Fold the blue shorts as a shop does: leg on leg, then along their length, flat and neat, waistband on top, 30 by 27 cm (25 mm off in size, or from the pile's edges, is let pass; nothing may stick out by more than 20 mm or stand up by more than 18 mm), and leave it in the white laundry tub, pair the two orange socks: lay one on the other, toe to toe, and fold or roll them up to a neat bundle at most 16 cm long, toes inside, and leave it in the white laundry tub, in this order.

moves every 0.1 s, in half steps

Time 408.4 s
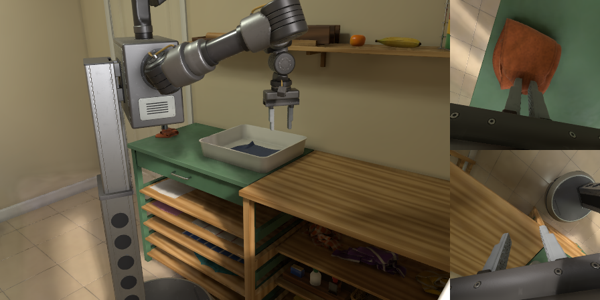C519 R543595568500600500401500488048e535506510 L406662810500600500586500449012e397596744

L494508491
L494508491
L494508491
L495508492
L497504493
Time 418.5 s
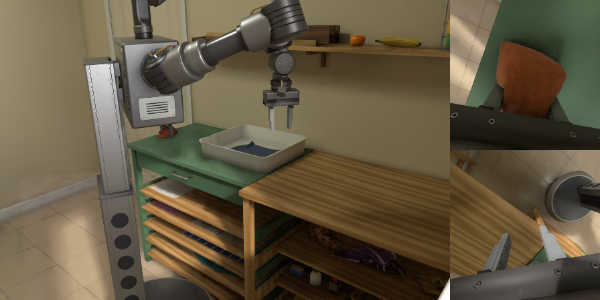C519 R542595568500600500401500488048e535506510 L408674816506599512586501449051e394596744

hold
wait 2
L501496498
L501490498
L501486498
L501484498
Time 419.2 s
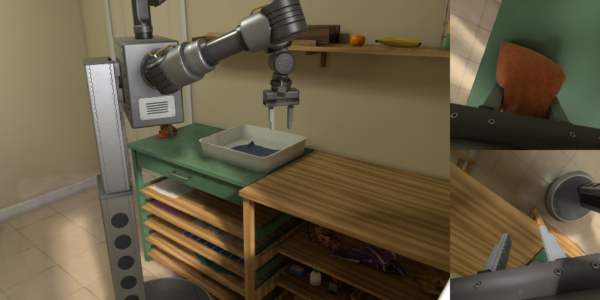C519 R542595568500600500401500488048e535506510 L408672816506599512586501449050e393596743

L502480497
L502480497
L502478497
L502478497
L502476497
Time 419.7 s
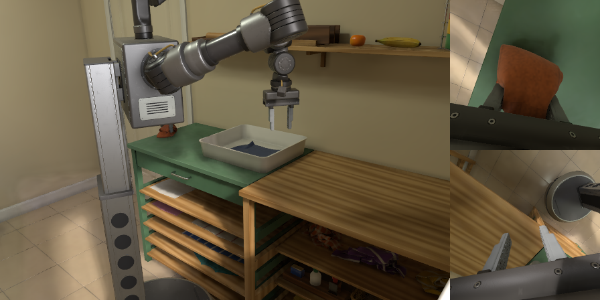C519 R542595568500600500401500488048e535506510 L409667815506599512586501450050e392596743

L502478497
L501480498
L502482497498500499503
L502484497
L501488498
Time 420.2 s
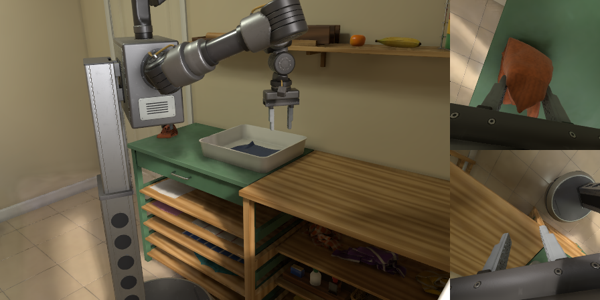C519 R542595568500600500401500488048e536506510 L409663814506599511586500450053e392595744

hold
L500496500500500500497
hold
L500500500500500500496
hold
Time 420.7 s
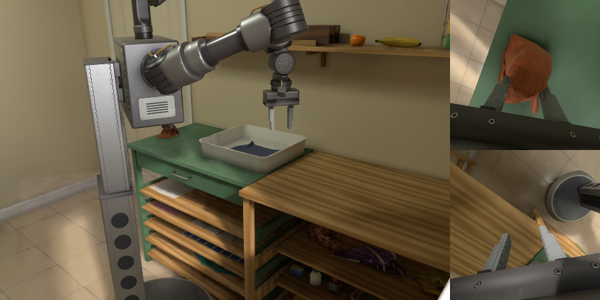C519 R542595568500600500401500488048e535506510 L409662814506599511586500450049e392595744

L500500500500500500503
hold
hold
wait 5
L499500497500500500497
L498502496
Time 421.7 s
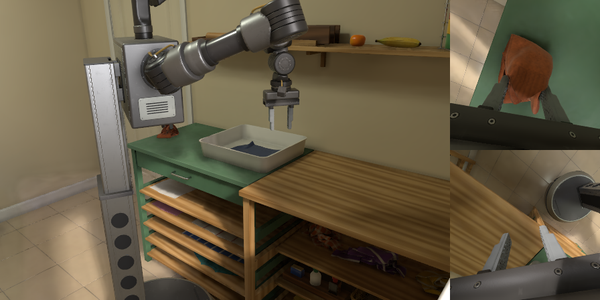C519 R542595568500600500401500488048e535506510 L409662814506599511586500450052e392595744

L496504495
L495506492
L494508491
L495508490e497516486
L494506491500500500521
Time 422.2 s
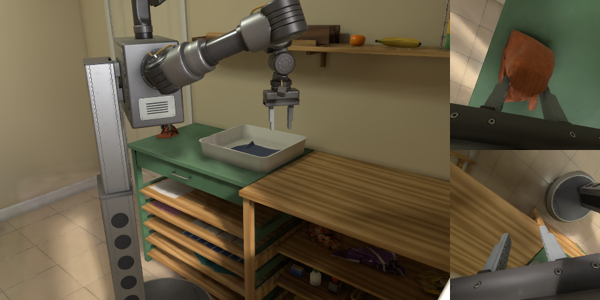C519 R542595568500600500401500488048e535506510 L408663813506599511586500450049e391597742

hold
L498500499
hold
hold
hold
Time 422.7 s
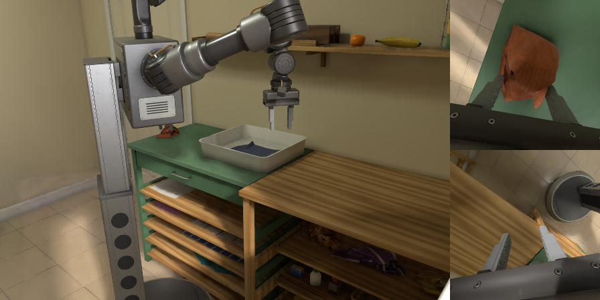C519 R542595568500600500401500488048e536506510 L407664812507599511586500450070e391598742

L500500500500500500525
L502500501
L504502505500500500527
L504502509
L504502512
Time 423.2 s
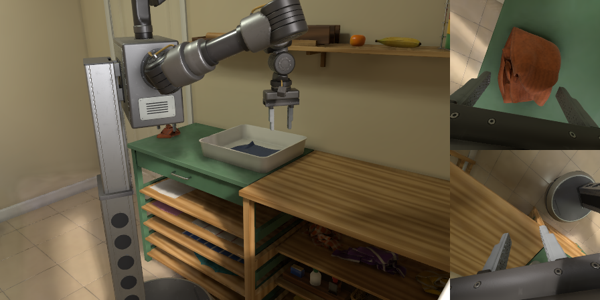C519 R542595568500600500401500488048e536506510 L408664813506599511586500450110e392597742

L505502510
L505502510
hold
hold
hold
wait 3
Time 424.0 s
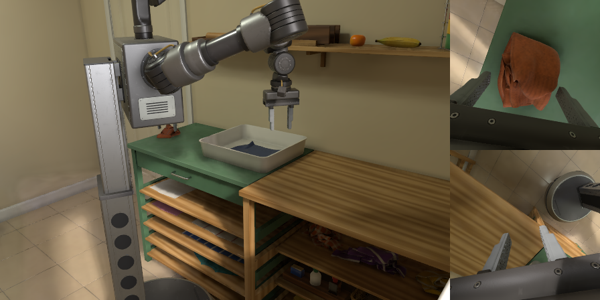C519 R542595568500600500401500488048e536506510 L409665815507599511586500450110e393596744

L500504500
L500510500
L500514500
L502516501
L502516501
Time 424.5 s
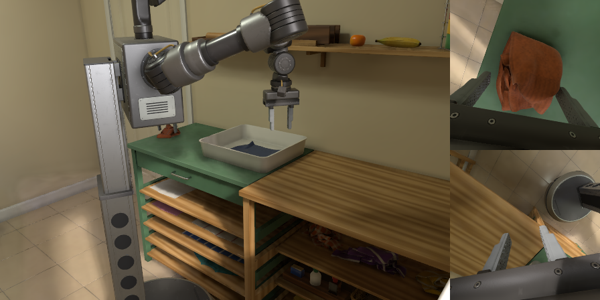C519 R542595568500600500401500488048e536506510 L409667815506599511586500450110e393596743

L499518502
L499518502
L499518502
L502516501
L502516501
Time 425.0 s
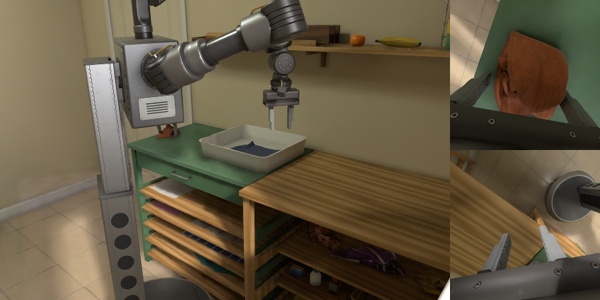C519 R542595568500600500401500488048e536506510 L409672815507599511586500450110e393596744

L500514500
L499512502
hold
L500502500
hold
L501500498500500500497
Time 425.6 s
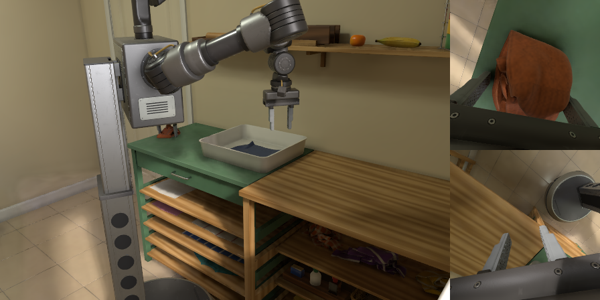C519 R542595568500600500401500488048e536506510 L409674816507599511586500450110e394596744

hold
hold
L500500500500500500497
hold
L500500500500500500497
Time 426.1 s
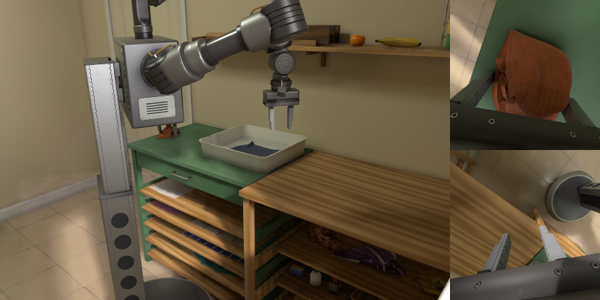C519 R542595568500600500401500488048e536506510 L409674816507599511586500450104e394596744

hold
L500500500500500500497
hold
L500498500500500500497
hold
